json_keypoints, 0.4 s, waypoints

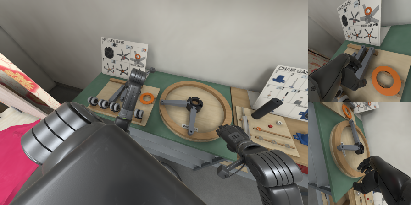R 367 -98 169, 35 -24 -91, 57 82 0, 42, tips 15 18 124, 21 75 125, 4 75 125, -12 76 122, -27 78 110. L 370 457 120, 7 -3 -100, -22 -98 2, 39, tips 15 -20 125, 21 -74 125, 4 -74 125, -12 -75 122, -28 -77 109. Base. Head 39 52. Camera 53 48 652, 47 38 -80, 63 -78 -1
{"right": {"points": [325.3, -69.2, 277.7, 349.3, -123.1, 168.8, 384.6, -72.4, 169.0], "thumb": [15.0, 18.4, 124.2], "index": [21.0, 75.4, 125.1], "middle": [4.1, 75.0, 125.2], "ring": [-12.4, 76.1, 121.7], "little": [-27.4, 78.2, 109.5]}, "left": {"points": [361.6, 461.5, 240.1, 363.9, 428.8, 121.0, 376.8, 486.1, 120.0], "thumb": [15.3, -20.4, 124.7], "index": [20.7, -74.0, 125.3], "middle": [4.5, -74.2, 125.3], "ring": [-12.4, -75.1, 121.8], "little": [-27.7, -77.0, 109.3]}, "base": [0.0, 0.0, 0.000], "head": [0.681, 0.915]}

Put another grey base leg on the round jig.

{"right": {"points": [324.9, -68.8, 277.7, 349.0, -122.8, 168.8, 384.2, -72.2, 168.9], "thumb": [15.2, 18.0, 124.1], "middle": [4.1, 75.3, 124.9], "ring": [-12.5, 75.9, 121.7], "little": [-27.3, 77.8, 109.6]}, "left": {"points": [254.0, 592.9, 210.0, 299.2, 568.4, 97.6, 290.0, 627.1, 96.8], "thumb": [15.4, -19.7, 124.8], "index": [20.7, -74.4, 125.4], "middle": [4.7, -74.4, 125.2], "ring": [-12.5, -74.9, 121.8], "little": [-27.7, -77.4, 109.7]}, "base": [0.1, 0.0, 0.000]}
